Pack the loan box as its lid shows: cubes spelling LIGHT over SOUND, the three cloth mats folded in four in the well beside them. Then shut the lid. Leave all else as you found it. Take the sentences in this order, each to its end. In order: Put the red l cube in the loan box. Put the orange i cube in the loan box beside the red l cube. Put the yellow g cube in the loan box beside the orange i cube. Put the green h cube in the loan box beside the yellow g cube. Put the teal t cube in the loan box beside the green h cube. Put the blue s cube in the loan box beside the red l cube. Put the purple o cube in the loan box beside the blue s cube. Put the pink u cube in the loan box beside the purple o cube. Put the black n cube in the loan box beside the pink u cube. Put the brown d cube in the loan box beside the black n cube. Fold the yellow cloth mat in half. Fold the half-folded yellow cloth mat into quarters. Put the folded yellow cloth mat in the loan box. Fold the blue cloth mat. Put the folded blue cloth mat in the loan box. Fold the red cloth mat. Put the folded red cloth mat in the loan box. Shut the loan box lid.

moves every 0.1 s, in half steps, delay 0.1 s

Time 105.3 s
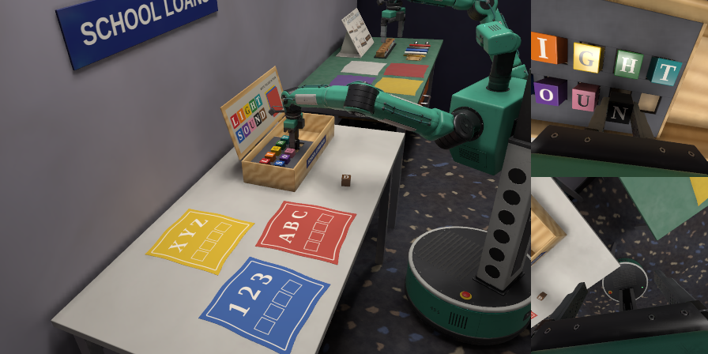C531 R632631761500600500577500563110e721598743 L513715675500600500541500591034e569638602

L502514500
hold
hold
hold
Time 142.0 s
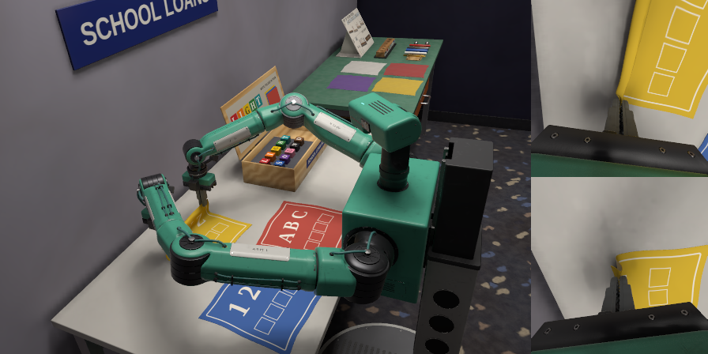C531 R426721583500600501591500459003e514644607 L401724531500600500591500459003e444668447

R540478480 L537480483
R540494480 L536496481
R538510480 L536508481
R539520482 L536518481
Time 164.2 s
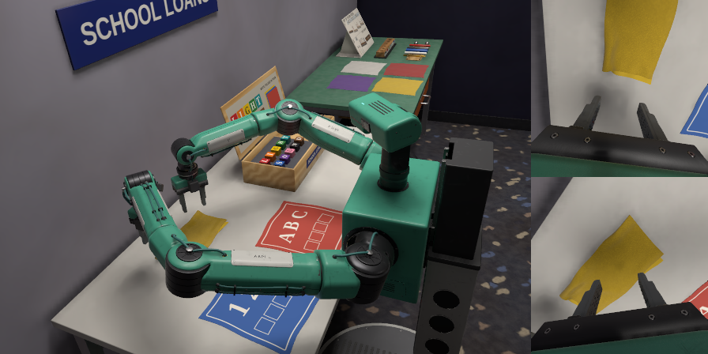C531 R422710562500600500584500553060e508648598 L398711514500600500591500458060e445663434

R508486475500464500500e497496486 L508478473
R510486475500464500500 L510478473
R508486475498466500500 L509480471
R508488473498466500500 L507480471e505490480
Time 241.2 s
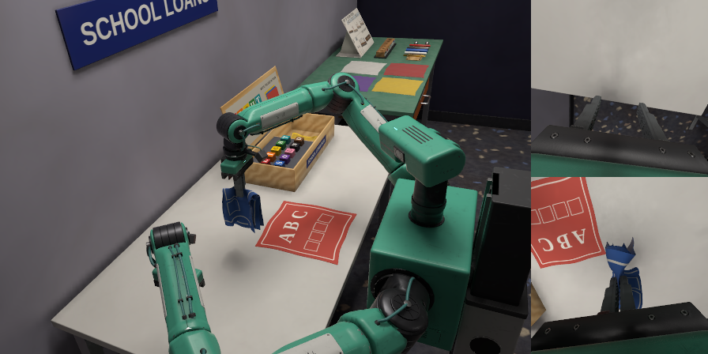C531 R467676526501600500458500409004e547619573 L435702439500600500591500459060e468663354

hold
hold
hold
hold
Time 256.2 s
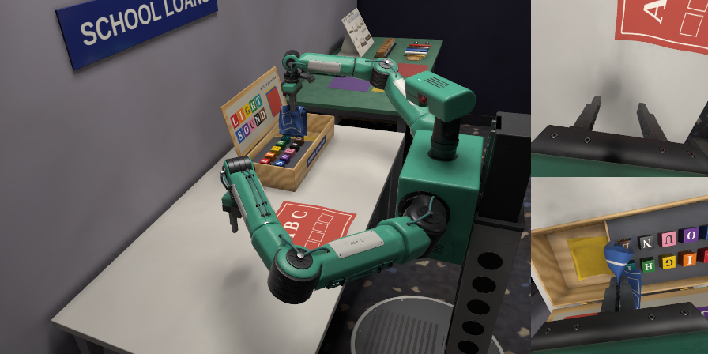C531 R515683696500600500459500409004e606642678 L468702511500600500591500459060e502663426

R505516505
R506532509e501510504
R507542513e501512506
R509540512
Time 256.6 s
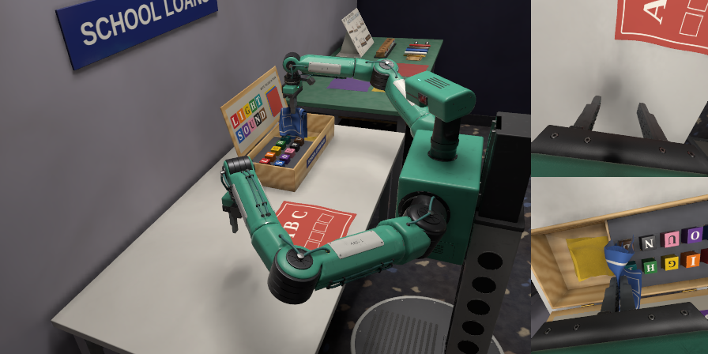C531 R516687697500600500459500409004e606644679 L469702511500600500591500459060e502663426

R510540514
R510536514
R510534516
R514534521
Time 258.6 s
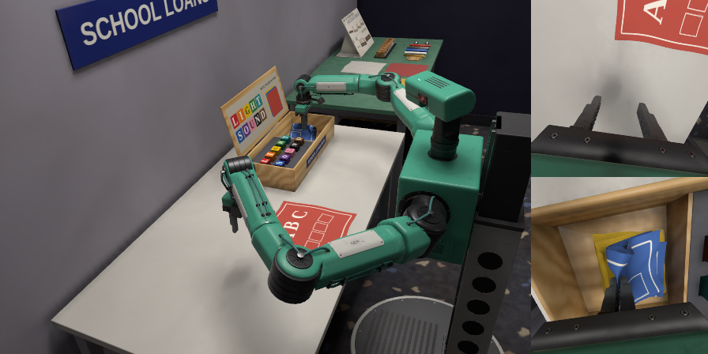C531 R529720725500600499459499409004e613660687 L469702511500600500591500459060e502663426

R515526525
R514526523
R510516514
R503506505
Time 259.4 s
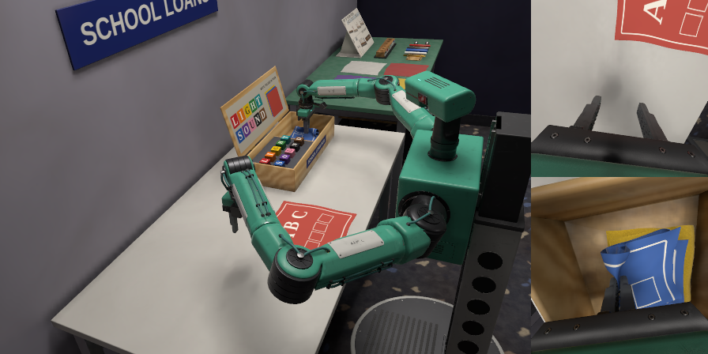C531 R532727732500600500459500409004e613663687 L469702511500600500591500459060e502663426

R501498498500500500540
R501498498500500500540
R501498498500500500540
hold
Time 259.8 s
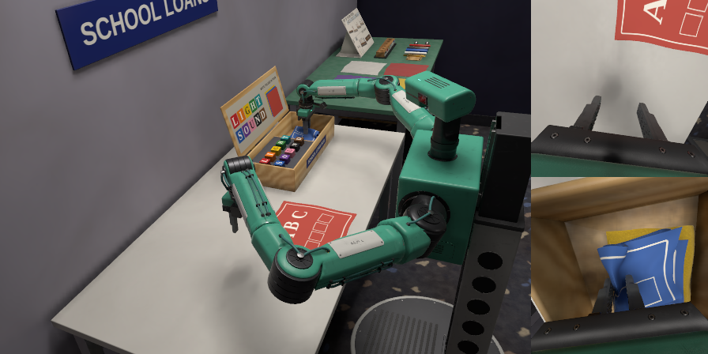C531 R532727732500600500459500409032e613663687 L469702511500600500591500459060e502663426

hold
hold
R502498500
R503498503
R506496507
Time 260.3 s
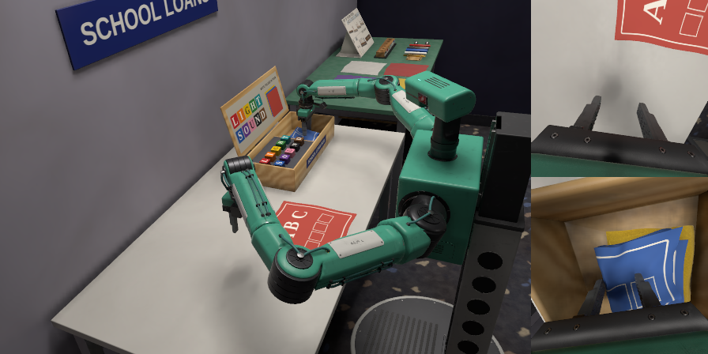C531 R532727732500600500459500409050e613663687 L469702511500600500591500459060e502663426

R507496511
R507494511
R506486509
R505470505
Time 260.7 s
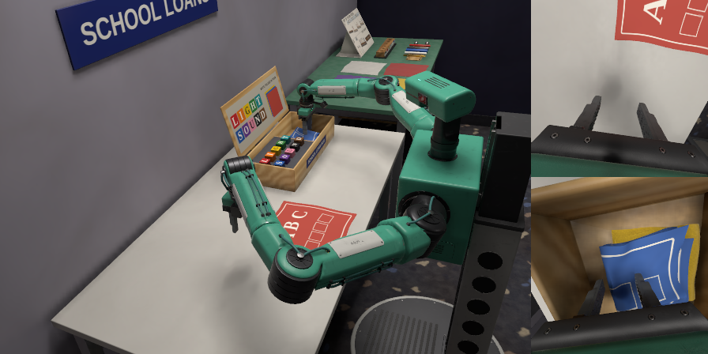C531 R533727734500600499459499409050e613664687 L469702511500600500591500459060e502663426

R504446501
R501428498
R498420492
R494418485
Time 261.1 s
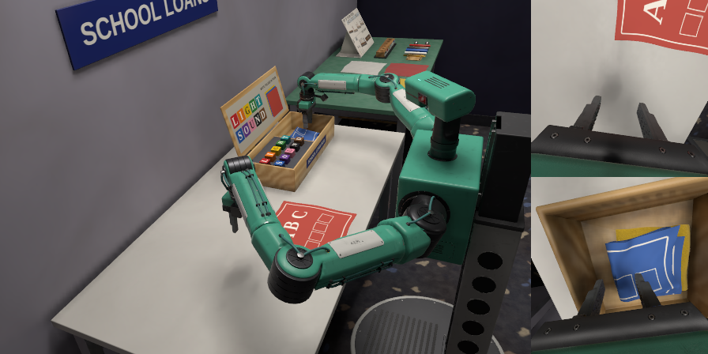C531 R533717735500600500459499409050e613660687 L469702511500600500591500459060e502663426

R489426472
R487440464
R492466475
R498488490
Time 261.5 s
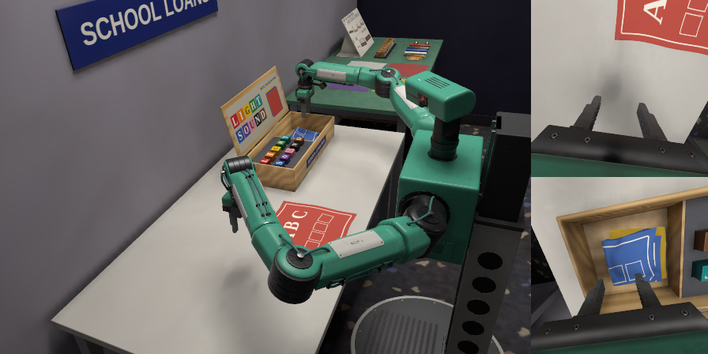C531 R531702730500600500459500409050e612654685 L469702511500600500591500459060e502663426

hold
hold
R498496457500488500497e512490499 L514500505500500500493
R493494415502476500497 L523502511
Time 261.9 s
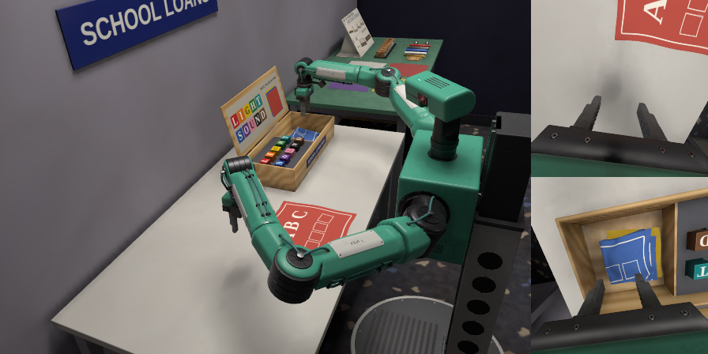C531 R530701729500600500459500409050e612654685 L468702511500600500591500459060e502663426

R493490399502470500500 L530500513500500500495
R493492399500468500500 L530502513
R491494399498468500500 L528502514
R491494397498468500500 L526502514
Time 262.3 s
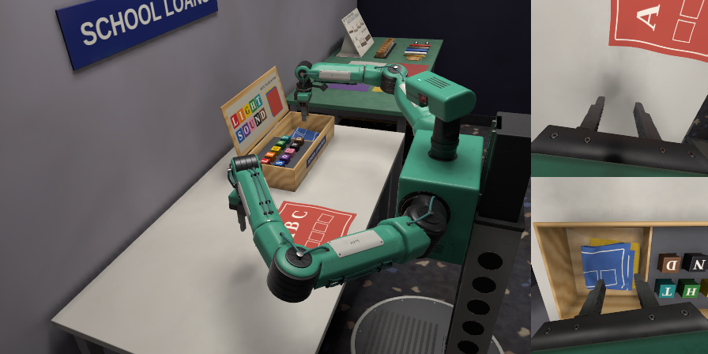C531 R529700710500600501478501403047e618651685 L474702514500600500591500459048e502663427

R491494397498470500500e497486495 L528502514
R491494399498470500500 L528502514500498500500
R491494399500470500500 L528502514
R493494399500470500500 L528502514
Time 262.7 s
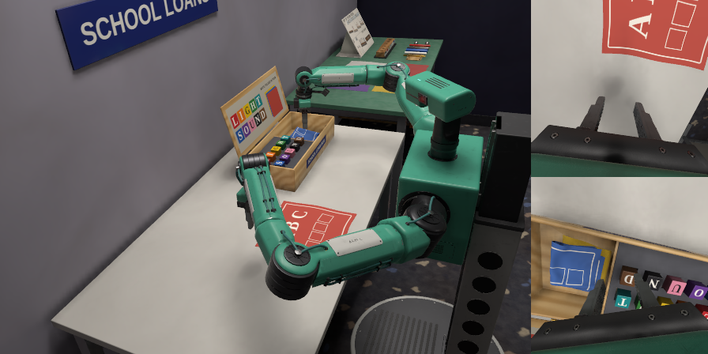C531 R527699689500600500500500400047e619649685 L479703517500600499591500459048e501663428

R495496398498468500500 L529502516
R495496398498468500500e477484489 L531502515
R498500400500470498500 L528502514
R498502400500470500500 L528502514
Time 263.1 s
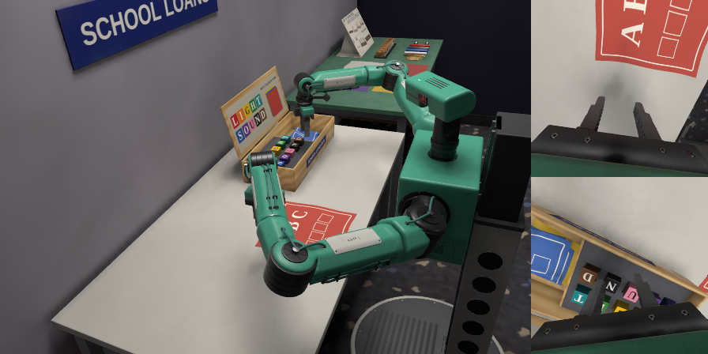C531 R525699667500600500523500403047e617646683 L485704521500600499591500460048e500662430

R500506401498470500500 L528502514
R503506403498470500500 L528502514
R504508400498470500500 L528502514e497490511
R506508400498470500500e460486481 L528502514
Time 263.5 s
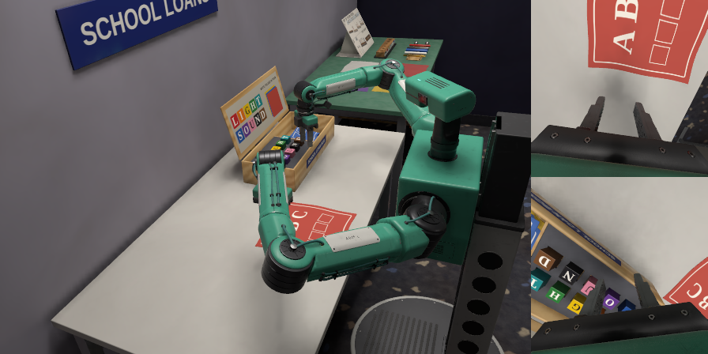C531 R525700646500600500545501410047e611644681 L491705524500600499592500460048e499662432

R506508400500468498500 L529502516500498500500
R505508398500468500500 L529502516
R505510398498470500500 L529502516
R504510400498470500500e447488470 L530500513
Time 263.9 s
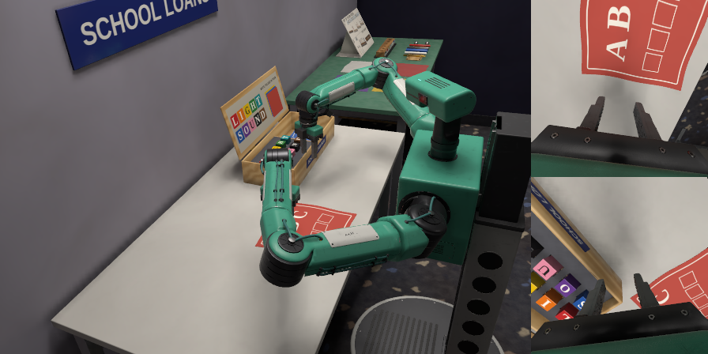C531 R526702625500600501564500423047e602641677 L496705527500600499592500460048e498660435

R504508400498470500500 L530500513
R506508400500468500500 L528502514
R506508402500468500500 L529502516
R506510400498470500500 L529502516
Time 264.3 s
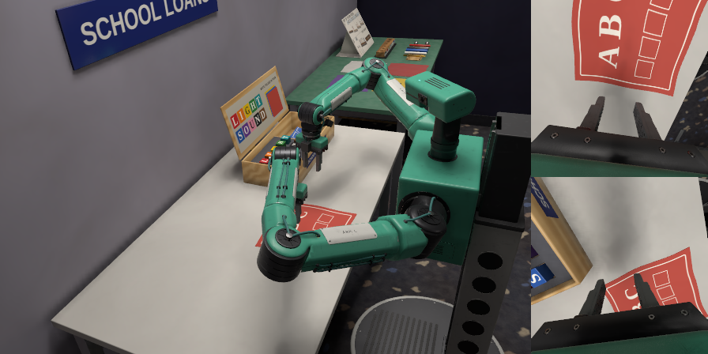C531 R527704604500600500579500439047e591639669 L502706530500600499592500460048e497659439

R504510400498470500500e438490449 L529502516
R506508408500472500500 L526502514
R504504441500482500500 L518500508
L509498504502498500500
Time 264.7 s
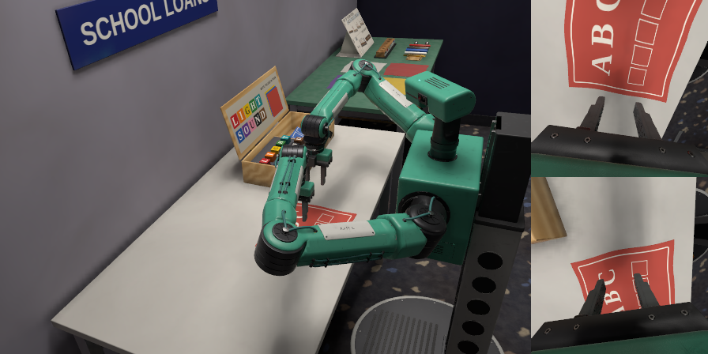C531 R528706583500600501591500458047e578636659 L508707534500600499592500460048e495658442

hold
R503498503 L502498501
hold
hold
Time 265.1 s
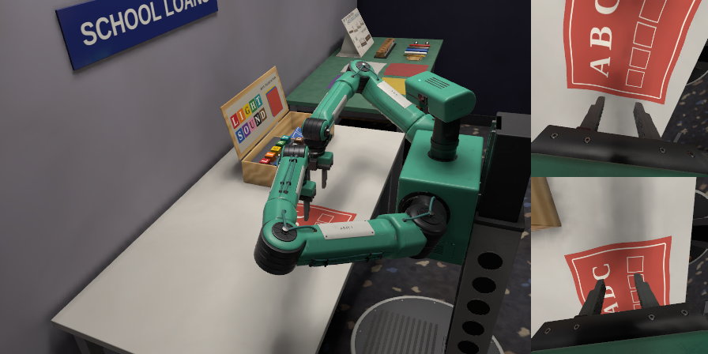C531 R528707580500600500592500461047e577636657 L509707534500600500592500461048e495658443

hold
R503500503 L502500501
hold
R502498501
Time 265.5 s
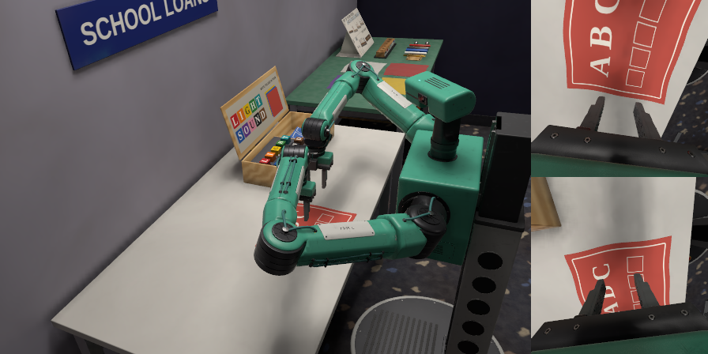C531 R528707580500600500592500461047e577637657 L508707534500600500592500461048e495658443

L502498500
hold
R502518501500500500505 L502518501500500502504
R503552503 L505552503
R502580508500498500500 L505580505e490534509
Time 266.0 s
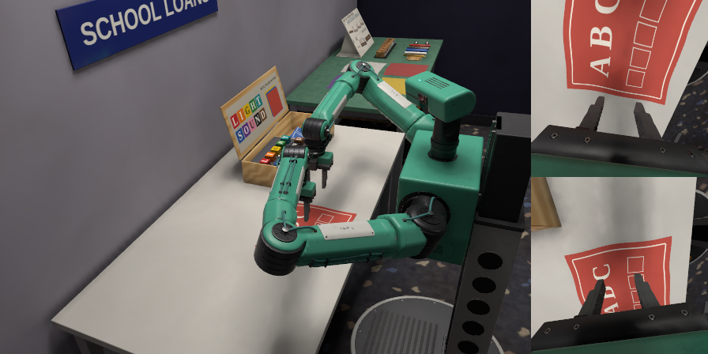C531 R528708581500600500592500461052e576637658 L509708534500600500592500461052e495659443

R500586508 L505588505e490536509
R502578508 L505578505e490536511
R503562505 L507564502e492534510
R502546501 L504548501500498500500e495522503
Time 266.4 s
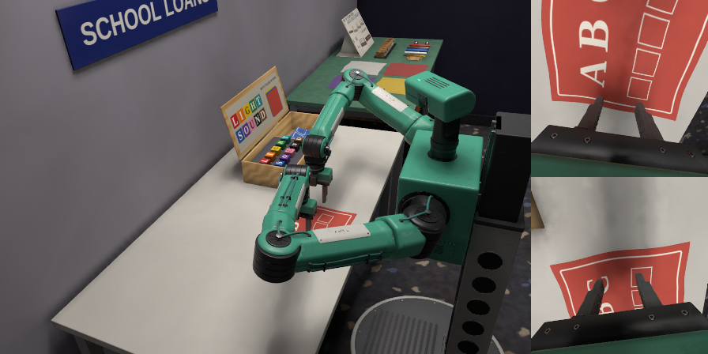C531 R528725582501600500592500462052e572645659 L509726535500600500592500461052e493666444

R502534500 L502536500
R502530500 L502530500500500500500
R502528501 L502528500
R502522501 L502522501
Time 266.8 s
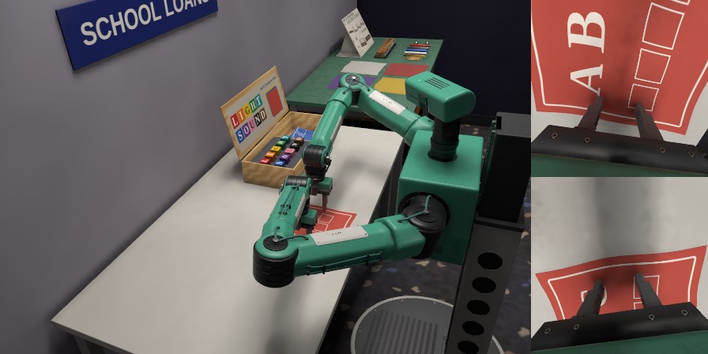C531 R528734582500600500592500462052e570650659 L509735535500600500592500462052e492670445

R502510500 L502510501
hold
hold
R502506500500500500497 L502508500500500500497
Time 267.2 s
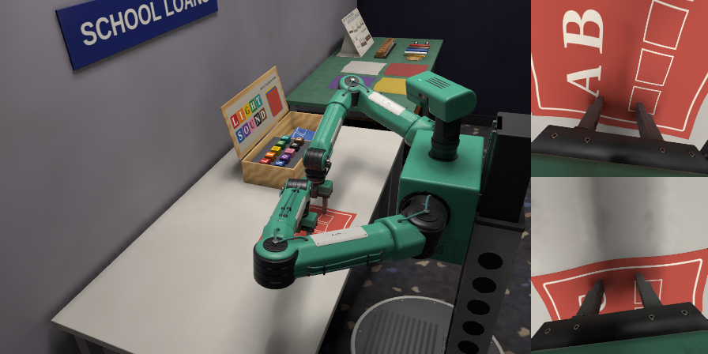C531 R528736582500600500592500462052e570651659 L510737535500600500592500462052e492671445

L502506500
R502506500498500500497 L500506500500500500497
hold
R502506501500500500497 L500506500498500500497
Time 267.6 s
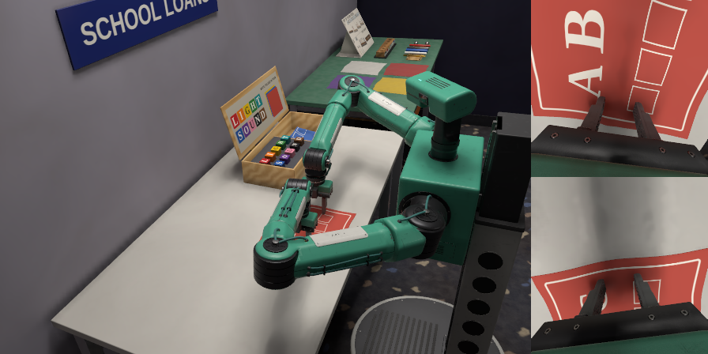C531 R528736582500600500592500462047e570651659 L510737535500600500592500461047e492672445

hold
R500506500500500500497 L502506500500500500497
hold
R502506501500500500497 L502506500500500500497
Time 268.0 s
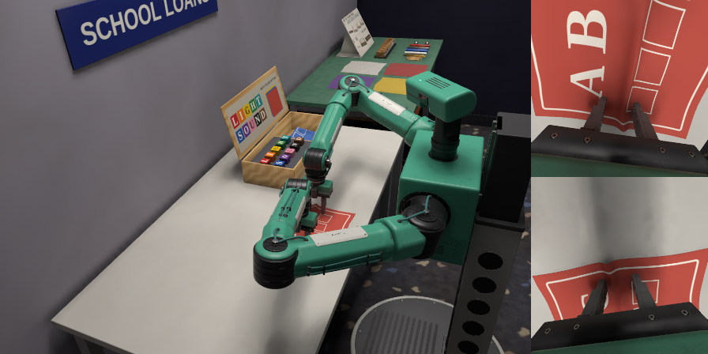C531 R528736582500600500592500462041e570651659 L510737535500600500592500461041e492672445

hold
R502506501500500500497 L500506500498500500497
hold
R502506501500500500497 L502506500500498500497
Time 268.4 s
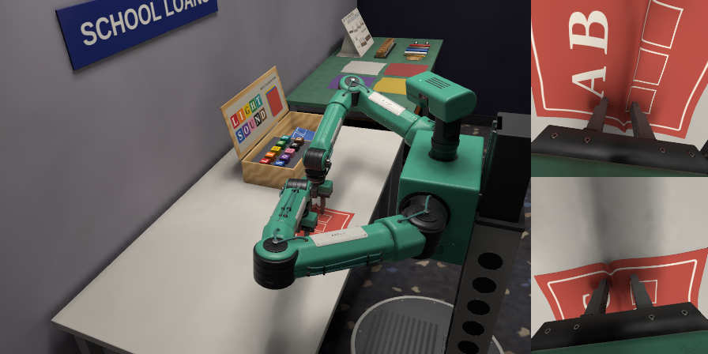C531 R528736582500600500592500462036e570651659 L510737536500600500592500461036e492672445

hold
R502506500500500500497 L501506498500500500497
hold
R502506501500500500497 L500506500498500500497
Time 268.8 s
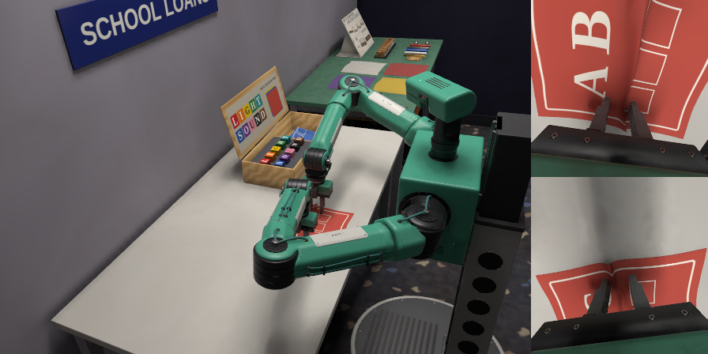C531 R528736582500600500592500462031e570651659 L510737535500600500592500462031e492672445

hold
R500506502500500500497 L500506500500500500497
hold
R502506500500500500497 L501506498500500500497
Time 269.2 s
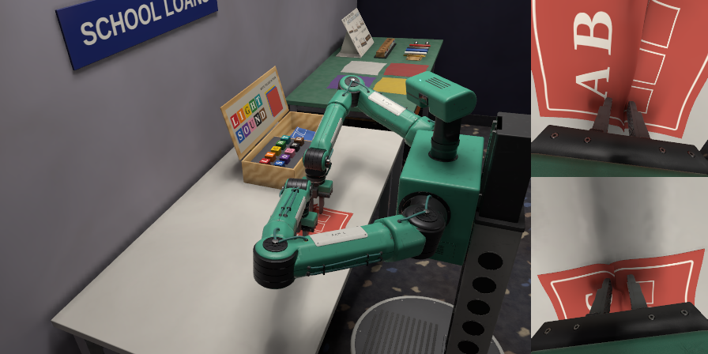C531 R528736582500600500592500462026e570651659 L510737536500600500592500462025e492672445

hold
R502506501500500500497 L502506500498500500497
hold
R502506501500500500497 L500506500500500500497
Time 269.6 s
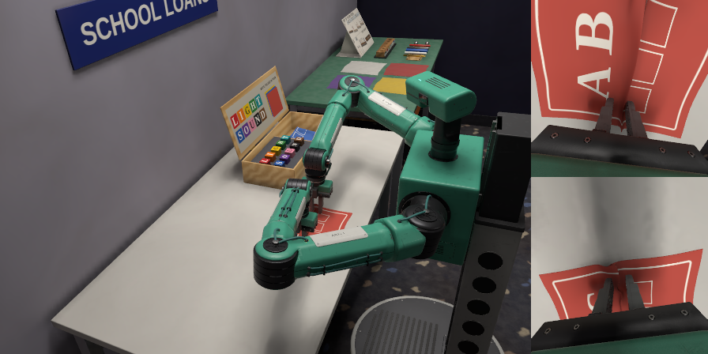C531 R528736582500600500592500462021e570651659 L510737536500600500592500462020e492672445

hold
R502506500500500500497 L501506498500500500497
hold
R500506502500500500497 L502506500498500500497
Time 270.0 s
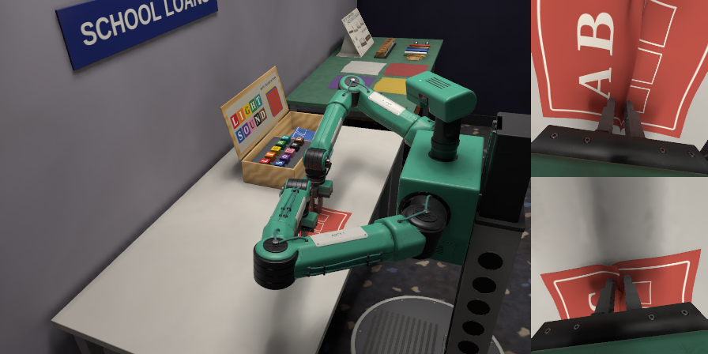C531 R528736582500600500592500462016e570651659 L510737535500600500592500461016e492672445

hold
R502506501500500500497 L500506500500500500497
hold
R502506501500500500496 L500506498500500500496
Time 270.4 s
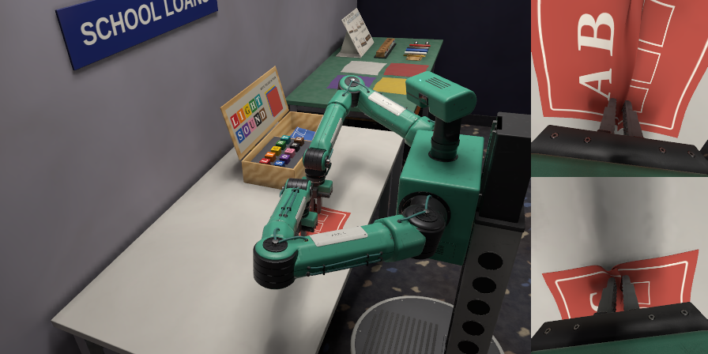C531 R528736582500600500592500462011e570651659 L510737536500600500592500461012e492672445

hold
R502504501500500498497 L500504500498500500497
hold
L500504498500498500497
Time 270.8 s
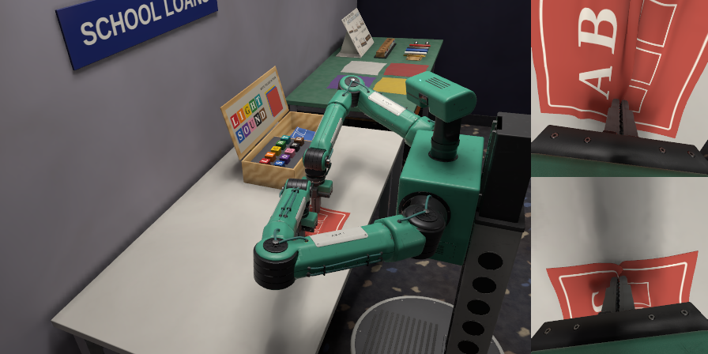C531 R528736582500600500593500462003e570652659 L510737536500600500592500461002e492672445

hold
hold
R502500501502500500504 L502502500498500500504
R504486501 L501488498
